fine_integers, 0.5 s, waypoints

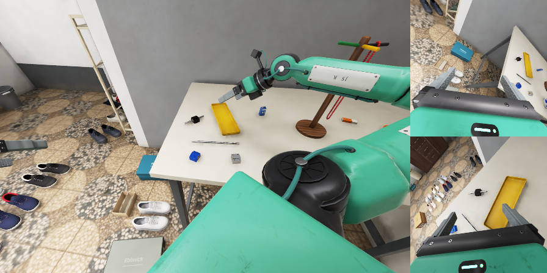R 396 -533 166, 71 19 -68, -1 -96 -28, 110. L 607 55 178, 38 -65 -66, -57 -72 39, 110. Camera 108 -63 469, 49 -54 -68, -74 -67 0
39587,-53310,16616,-26580,1691,-11054,11000,60747,5487,17820,23454,-6080,7704,11000

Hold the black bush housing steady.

39573,-53289,10732,-26589,1687,-11055,11000,60763,5505,11908,23445,-6076,7715,11000
